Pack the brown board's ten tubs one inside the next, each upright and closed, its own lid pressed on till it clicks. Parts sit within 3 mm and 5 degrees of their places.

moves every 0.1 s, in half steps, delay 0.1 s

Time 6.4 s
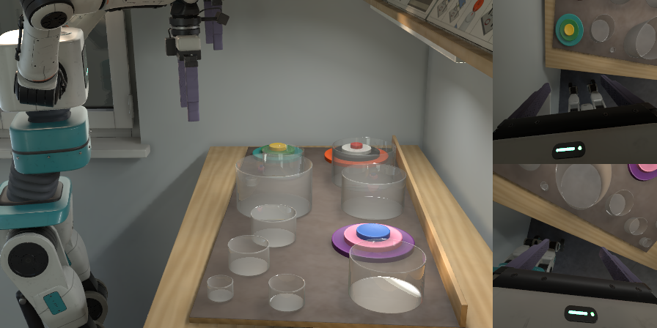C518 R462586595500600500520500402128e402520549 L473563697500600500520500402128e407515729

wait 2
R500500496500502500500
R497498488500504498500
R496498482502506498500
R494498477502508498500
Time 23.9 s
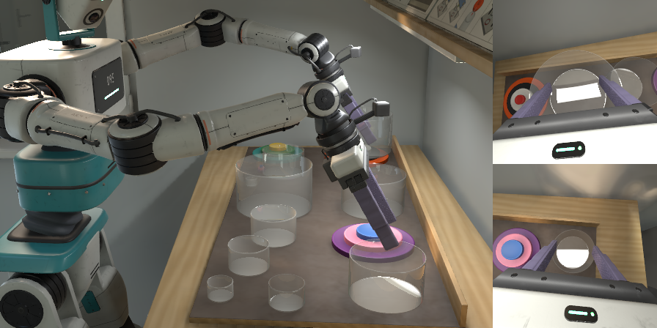C518 R555618497547588491481500402090e450572489 L573613641554584495490500400120e471547682

L425460449500510502500e472454519
L418470444500510502500
L416480442500510500500
L416488442500510500500
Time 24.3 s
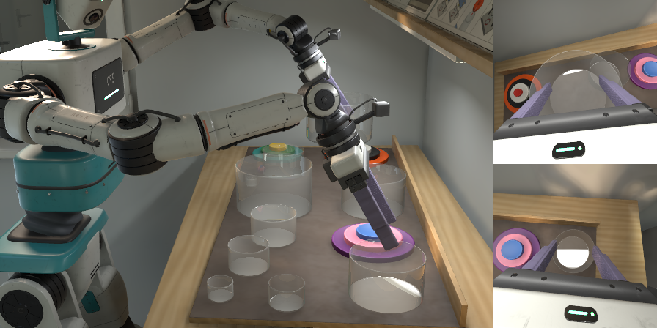C518 R555618497547588491481500402090e450572489 L557602630554584491483500401120e465537687

L414494442500512502500
L414498440500512502500
L414502440498510502500
L414504440498510502500e491476489
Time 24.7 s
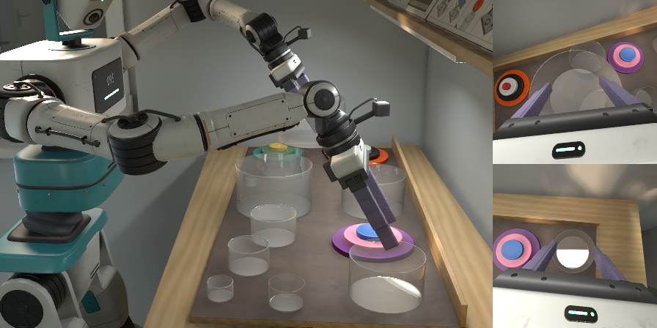C518 R555618497547588491481500402090e450572489 L538600617553584487475501403120e461532688

L418510444500510502500e492476483
L425516449500510500500
L448528463500508500500
L472536481
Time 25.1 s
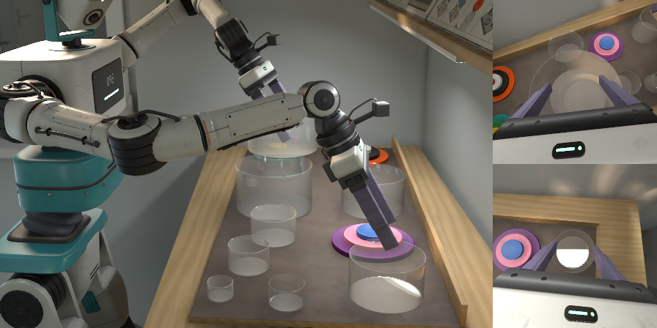C518 R555618497547588491481500402090e450572489 L520603605552583483468500405120e460527685

L489528493500502502500
hold
hold
hold
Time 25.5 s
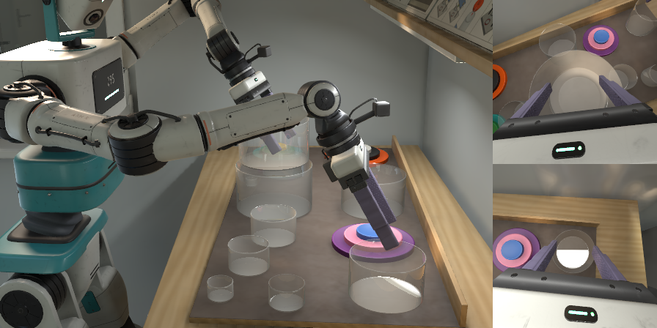C518 R555618497547588491481500402090e450572489 L516608602552584482466500406120e462528683

L500500500
hold
L500500502
hold
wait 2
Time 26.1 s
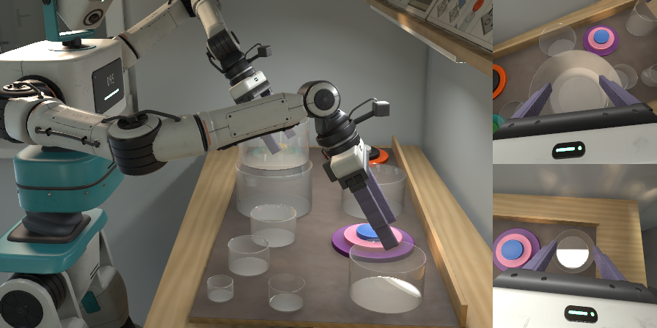C518 R555618497547588491481500402090e450572489 L516608602551584482466500406120e461528683

L500534498
L500566496
L500576498
L498568500e521524486
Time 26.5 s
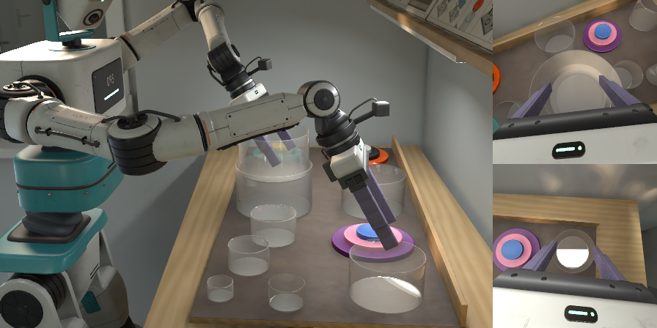C518 R555618497547588491481500402090e450572489 L516617602551584482467500406120e464531682

L498560500
L498554500
L500548500
L500540500
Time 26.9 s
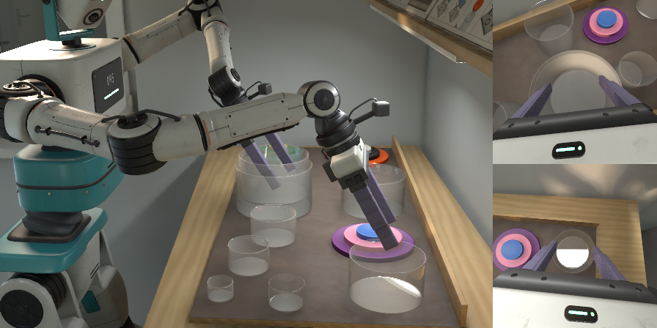C518 R555618497547588491481500402090e450572489 L516631602551584482466500406120e469537679

L500530500
L498522500
hold
L500502500
